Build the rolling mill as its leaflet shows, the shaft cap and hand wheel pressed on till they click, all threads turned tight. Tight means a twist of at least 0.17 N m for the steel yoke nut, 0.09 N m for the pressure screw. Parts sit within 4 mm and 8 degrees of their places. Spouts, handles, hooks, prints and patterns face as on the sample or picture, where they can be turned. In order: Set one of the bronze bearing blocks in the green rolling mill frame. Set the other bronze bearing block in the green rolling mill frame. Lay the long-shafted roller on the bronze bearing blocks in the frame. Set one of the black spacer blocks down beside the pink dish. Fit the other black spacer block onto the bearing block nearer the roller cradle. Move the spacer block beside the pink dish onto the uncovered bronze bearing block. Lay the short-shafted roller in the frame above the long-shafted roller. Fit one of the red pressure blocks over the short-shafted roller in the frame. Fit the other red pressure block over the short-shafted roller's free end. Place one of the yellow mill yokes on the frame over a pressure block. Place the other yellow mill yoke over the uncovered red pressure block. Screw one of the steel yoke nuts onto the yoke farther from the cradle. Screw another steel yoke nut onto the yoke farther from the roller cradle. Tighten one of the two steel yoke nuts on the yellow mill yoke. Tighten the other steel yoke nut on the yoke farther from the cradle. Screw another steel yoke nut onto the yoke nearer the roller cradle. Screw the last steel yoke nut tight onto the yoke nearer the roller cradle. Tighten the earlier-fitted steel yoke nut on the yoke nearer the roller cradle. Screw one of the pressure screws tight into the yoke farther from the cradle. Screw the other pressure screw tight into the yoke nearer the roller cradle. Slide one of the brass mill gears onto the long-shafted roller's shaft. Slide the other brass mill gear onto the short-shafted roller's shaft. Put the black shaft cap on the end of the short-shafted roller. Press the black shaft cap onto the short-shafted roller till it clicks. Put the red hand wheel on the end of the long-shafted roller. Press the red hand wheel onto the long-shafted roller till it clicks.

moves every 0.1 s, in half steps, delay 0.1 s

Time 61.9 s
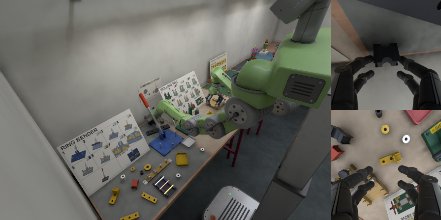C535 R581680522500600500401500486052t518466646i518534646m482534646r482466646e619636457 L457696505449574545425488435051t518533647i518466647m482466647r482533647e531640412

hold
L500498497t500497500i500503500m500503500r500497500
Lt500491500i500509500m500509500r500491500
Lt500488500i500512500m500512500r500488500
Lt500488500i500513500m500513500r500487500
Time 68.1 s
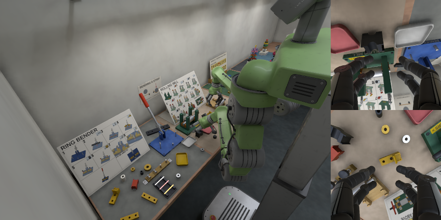C535 R582680522500600500401500486043t518471647i518530647m482529647r482471647e619636457 L537685459452577543422486439052t518534647i518466647m482467647r482534646e563661359

L421480427480514495500
L421484427480514495500
L421488427480512495500
L421488424481512494500
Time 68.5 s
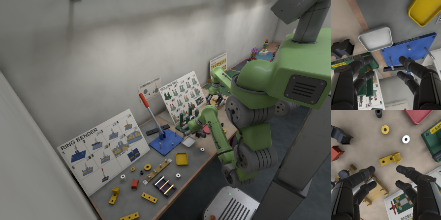C535 R581680522500600500401500486043t518471647i518530647m482529647r482471647e619636457 L520681444460584537416482450052t518534647i518466647m482466647r482534646e566659354

L419490425481514494500
L419492425481516494500
L419492425481516494500
L419492425481514494500
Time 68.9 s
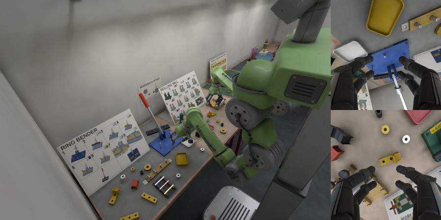C535 R581680522500600500401500486043t518471647i518530647m482529647r482471647e619636457 L503679428468590529410481462052t518534647i518466647m482466647r482534646e568657357

L419494425483514492500
L419494425483516492500
L419494425483516492500
L419496425483516492500
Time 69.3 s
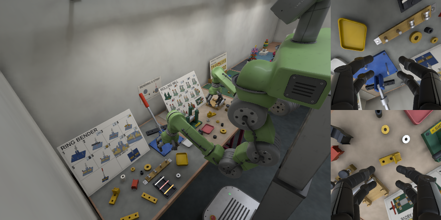C535 R581680522500600500401500486043t518471647i518530647m482529647r482471647e619636457 L487678412477595522405483475052t518534647i518466647m482466647r482534646e560654365

L421498427484516491500
L421498427484516491500
L419498425484516491500
L421500427484518491500
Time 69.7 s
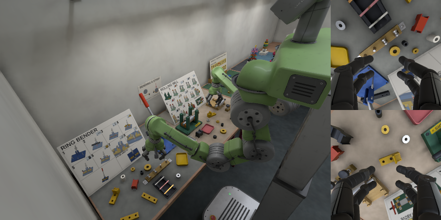C535 R581680522500600500401500486043t518471647i518530647m482529647r482471647e619636457 L470678396487598513401488488052t518534647i518466647m482466647r482534646e546647368

L421504427485518489500
L424508429487516491500
L431512436488514492500
L449518452488512495500
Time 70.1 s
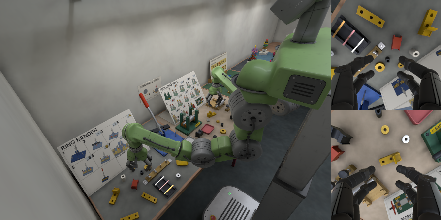C535 R581680522500600500401500486043t518471647i518530647m482529647r482471647e619636457 L453679381497600505400496502052t518534647i518466647m482466647r482534646e528639367

L469520471493508496500
L488514486
hold
hold
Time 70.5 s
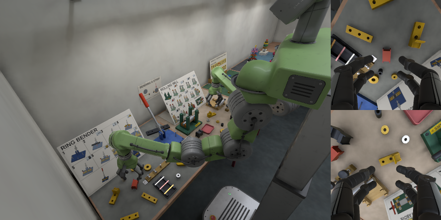C535 R581680522500600500401500486043t518471647i518530647m482529647r482471647e619636457 L445683373501600500400501508052t518534647i518466647m482466647r482534646e520637366

hold
L501498501
hold
hold
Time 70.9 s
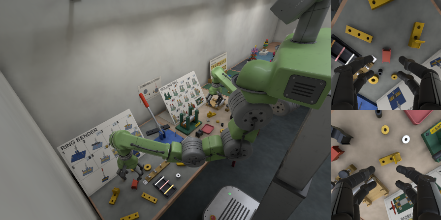C535 R581680522500600500401500486043t518471647i518530647m482529647r482471647e619636457 L445683373500600500400500508052t518534647i518466647m482466647r482534646e520637366

R503500500 L503500503
hold
hold
hold
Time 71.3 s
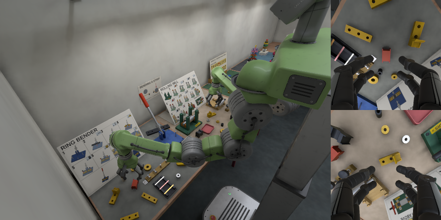C535 R581680522500600500401500486043t518471647i518530647m482529647r482471647e619636457 L445683374500600500400500508052t518534647i518466647m482466647r482534646e520637367

R503494500 L501494499
R503482500e499482501 L501482499e500480500
R501468499e499466501 L503466500e501464501
R501454499e499454501 L503452500e500454500
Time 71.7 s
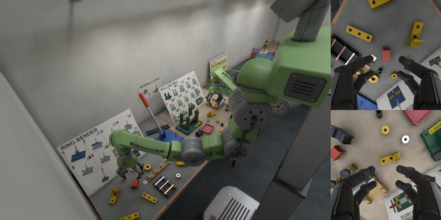C535 R581678522500600500401500486043t518471647i518530647m482529647r482471647e619635457 L445680374500600500400500508052t518534647i518466647m482466647r482534646e520635367

R503446500e499450501 L504444498e499450501
R503442500e497446503 L501440499e499448501
R503448500e499450501 L503448500e499452501
R501456499e499456501 L503456500e499456501
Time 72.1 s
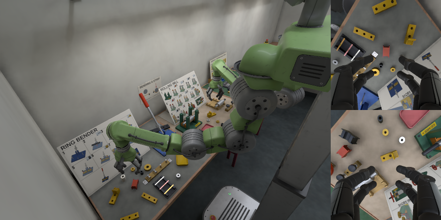C535 R581666522500600500401500486043t518471647i518530647m482529647r482471647e619624457 L445669374500600500400500508052t518534647i518466647m482466647r482534646e520625367

R501460499e499460501 L503460500e500458500
R501468499e500464500 L501466499e500462500
R503482500e500478500 L503482500e500478500
hold
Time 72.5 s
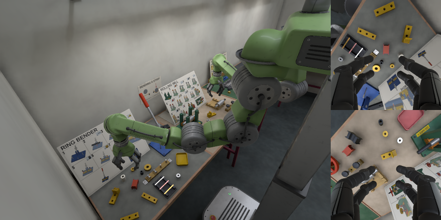C535 R581659522500600500401500486043t518471647i518530647m482529647r482471647e619615457 L445661374500600500400500508052t518534647i518466647m482466647r482534646e520616367

hold
hold
hold
R511504494500492500500 L501516499t500498500i500502500m500502500r500499500
R522510488500484500500 L501538499t500497499i500504499m500505499r500496499
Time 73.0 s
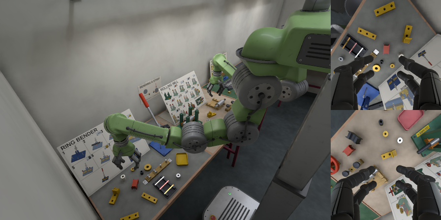C535 R581659522500600500401500486043t518471647i518530647m482529647r482471647e619614457 L445661374500600500400500508052t518534647i518466647m482466647r482534646e520615367

R537518480500476500500 L501564499t500486497i500519496m500519496r500481496
R547524476500468500500 L501584499t500497500i500503500m500502500r500497500
R553528473500464500500 L501594499t500491498i500513497m500513497r500488497
R554530474500462500500 L501592499500500503500t500505502i500493502m500493502r500507502
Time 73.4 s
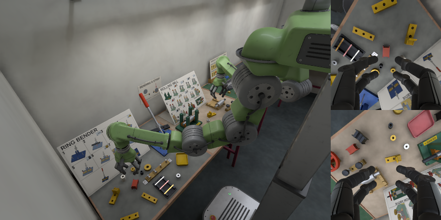C535 R588662518500600501405500469043t518471647i518530647m482529647r482471647e623618452 L445674374501600500400501508032t518525645i518477645m482477645r482523645e521621367

R554532474500462500500 L500572500t500504501
R556532472499462499500 L503548500
R556532472499462499500 L503522500
R556534472500462500500 L503506500
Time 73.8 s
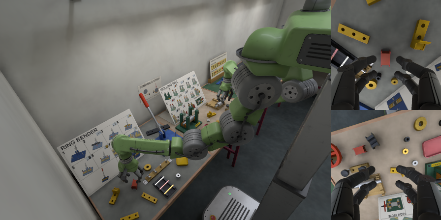C535 R599669513500600500417500444043t518471647i518530647m482529647r482471647e629624443 L445690373500600500400500508042t518529646i518472647m482472647r482528646e521625367

R554538474500462500500
R553540473500462500500
R551544474501464499500
R547548476501466499500
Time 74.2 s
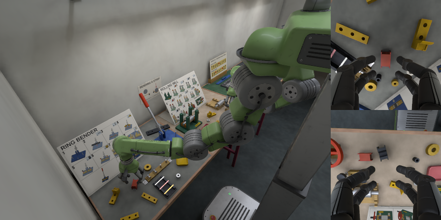C535 R610677507499600500436499423043t518471647i518530647m482529647r482471647e633629435 L445691374500600500400500508043t518529647i518471647m482471647r482529646e522626366

R535546483500476500500
R519538491500486500500
R510522495
hold
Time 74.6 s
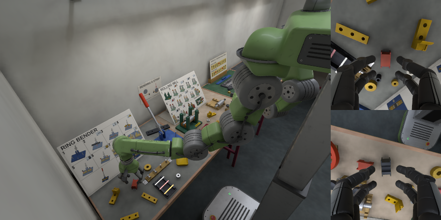C535 R617687503499600500451500413043t518471647i518530647m482529647r482471647e634633428 L445691373500600500400500508043t518529647i518471647m482471647r482529646e522626367

hold
hold
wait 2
L504498498
hold
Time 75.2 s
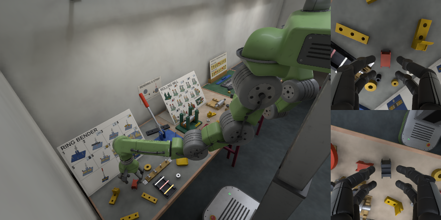C535 R618688503500600500451500413043t518471647i518530647m482529647r482471647e634633428 L445691373500600500400500508043t518529647i518471647m482471647r482529646e522626366

R503500500500498500500
L501498499
R503500500500500500500
R500502500
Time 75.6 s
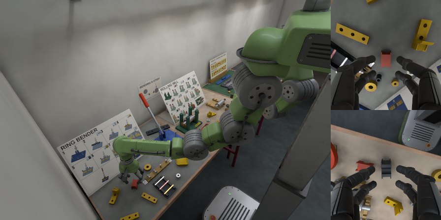C535 R618688503500600500452500412043t518471647i518530647m482529647r482471647e634633428 L445691373500600500400500508043t518529647i518471647m482471647r482529646e522626366

R500512500
R499524499499500499500
R500532500
R501536499
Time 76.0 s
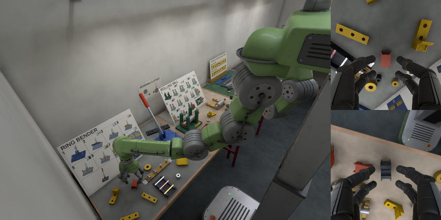C535 R617691503500600500452500412043t518471647i518530647m482529647r482471647e634634428 L445691373500600500400500508043t518529647i518471647m482471647r482529646e522626366

R504534498
R503528500
hold
R501504499
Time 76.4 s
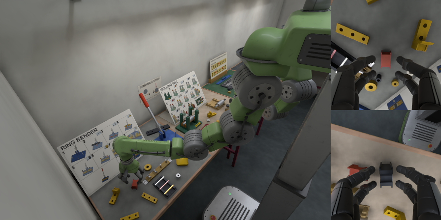C535 R617698503500600499452500412043t518471647i518530647m482529647r482471647e634635428 L445691373500600500400500508043t518529647i518471647m482471647r482529646e522626366

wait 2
Rt500503500i500497500m500497500r500503500
Rt500508500i500492500m500492500r500508500
Rt500512500i500488500m500488500r500512500
Rt500511500i500488500m500489500r500511500
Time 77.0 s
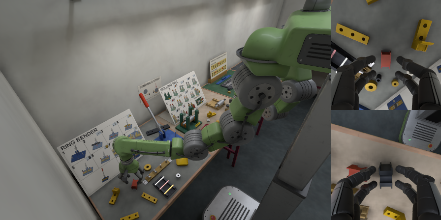C535 R617698503500600500452500412037t518474647i518527647m482526647r482474647e634635428 L445691373500600500400500508043t518529647i518471647m482471647r482529646e522626366

Rt500506499i500492498m500492498r500508498
Rt500512495i500483493m500482493r500517493
Rt500520490i500472486m500471485r500528486
Rt500521489i500470484m500469484r500530484
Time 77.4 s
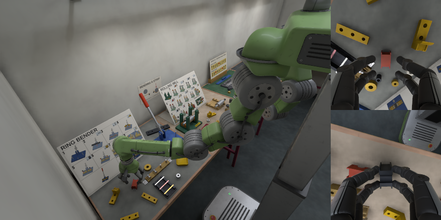C535 R617698503500600500452500412023t518481647i518520646m482519647r482481646e634635428 L445691373500600500400500508043t518529647i518471647m482471647r482529646e522626366

R501496499i500470485r500529485
R500480500
R497460500t500520491i500471486r500529486
R479440499500502500500
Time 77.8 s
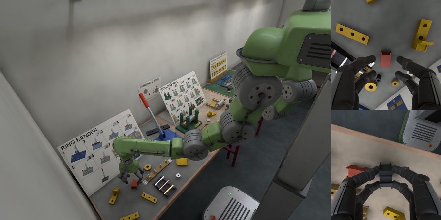C535 R617697503501600500452500412021t519482646i518519646m482519646r482482646e634635428 L445691373500600500400500508043t518529647i518471647m482471647r482529646e522626366

R459424497500506500500
R438422497500508500500
R425428496499508501500
R415436495499508501500
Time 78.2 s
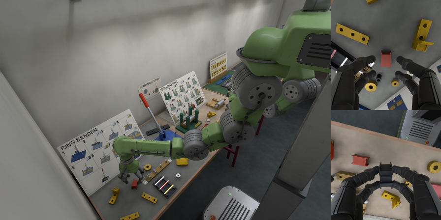C535 R609683503501600500449501414021t519482646i518519646m482519646r482482646e634631431 L445691373500600500400500508043t518529647i518471647m482471647r482529646e522626366

R412442495499508501500
R409448495499510501500
R408450494499510501500e466476539
R406452492501510501500
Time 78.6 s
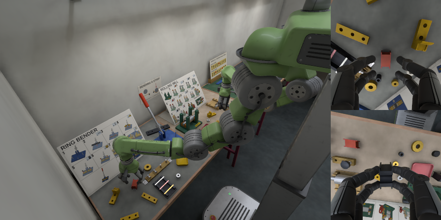C535 R590671502501600500443500418021t519482646i518519646m482519646r482482646e630625438 L445691373500600500400500508043t518529647i518471647m482471647r482529646e522626366

R405454494501510501500
R405458494499510501500
R405460494499510501500
R403462492500510503500
